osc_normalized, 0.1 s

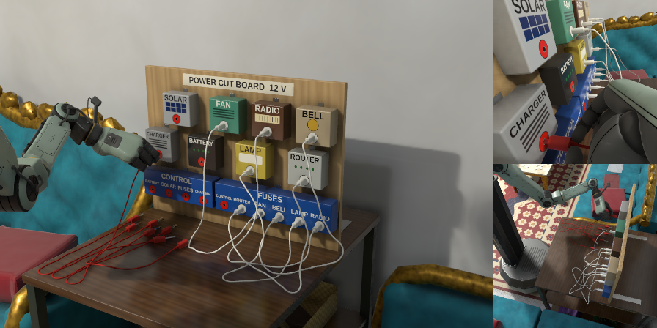R 751 126 188, 72 -5 -70, -4 -100 4, 0, tips 22 42 130, 24 68 132, 8 53 80, -13 49 72. Base. Camera -471 -949 694, 81 50 -31, 52 -85 -1

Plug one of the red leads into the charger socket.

[0.005, 0.000, 0.002, 0.000, 0.000, 0.000, 0.99, 0.000, 0.000, 0.000, 0.000, 0.000, 0.000, 0.000, 0.003, -0.009, 0.000, 0.003, -0.009, 0.000, 0.000, 0.000]
